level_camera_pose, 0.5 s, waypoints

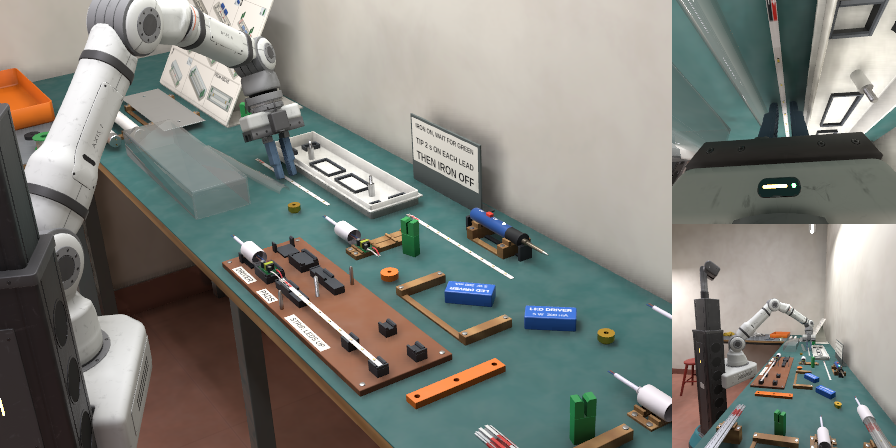R -158 746 1797, 19 92 -33, 86 0 51, 16. Base. Camera 761, -4 43 90, 100 8 0
R460687699519592467586500551016 B500500500

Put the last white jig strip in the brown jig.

R461669701521593470585497552016
